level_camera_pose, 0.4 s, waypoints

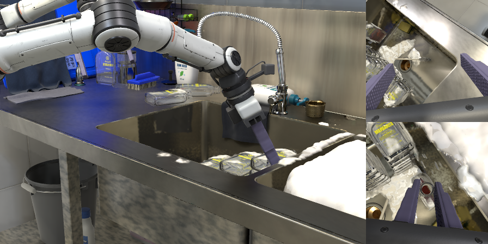R 211 412 1139, 47 88 3, 6 0 -100, 26. L -205 233 1383, 30 81 -50, -95 29 -11, 122. Camera 646, 0 27 96, 100 0 0
R553603535547588503506500400026 L449558596530581450405529489122

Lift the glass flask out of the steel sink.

R553593535547588503506500400000 L448548596530581449405529489122
